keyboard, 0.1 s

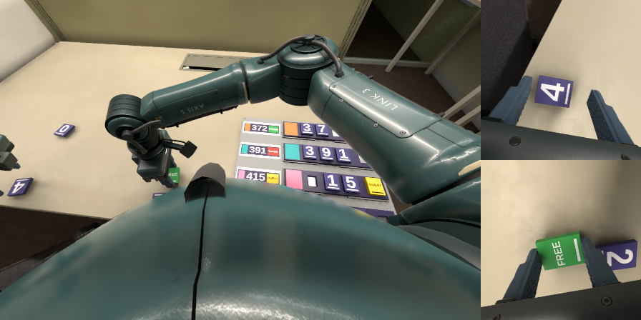R -190 417 216, -1 100 0, 11 0 -99, 48. L -607 397 195, -46 89 -5, -13 -1 99, 68. Base. Head -8 58. Camera 449, 0 85 53, 100 0 0

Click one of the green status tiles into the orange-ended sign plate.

R> d12 r13 w4 e1 x9
